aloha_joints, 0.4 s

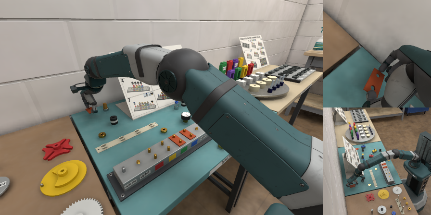R joints 8 54 48 41 6, 822 -84 32, 1 6 -100, 98 -22 0, 29, tips 16 17 107, 16 78 108, 7 44 66. Torso joints 472. Base. Camera 224 217 360, 51 -72 -47, -82 -57 -2
[0.134, 0.937, 0.844, 0.712, 0.107, 0.30, 0.016, 0.017, 0.107, 0.016, 0.078, 0.108, 0.007, 0.044, 0.066, 0.472, 0.000, 0.000, 0.000]

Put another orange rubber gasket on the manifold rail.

[0.137, 0.612, 1.276, 0.606, 0.104, 0.15, 0.016, 0.019, 0.106, 0.017, 0.074, 0.107, 0.007, 0.044, 0.066, 0.472, 0.000, 0.000, 0.000]
